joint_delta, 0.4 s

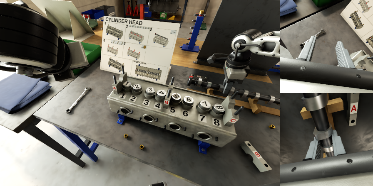R joints 109 68 -122 90 -90 84 -40, 427 -453 71, -9 -16 -98, 87 -50 0, 24. L joints 126 35 -112 132 -115 87 112, 443 142 239, 74 20 -65, 26 -97 0, 45. Torso joints 379. Base. Head -9 46. Camera 120 -15 432, 68 -11 -72, -16 -99 0

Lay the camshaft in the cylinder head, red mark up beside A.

R574471555563540625576477 L499503499504497500502500 T501 B500500500
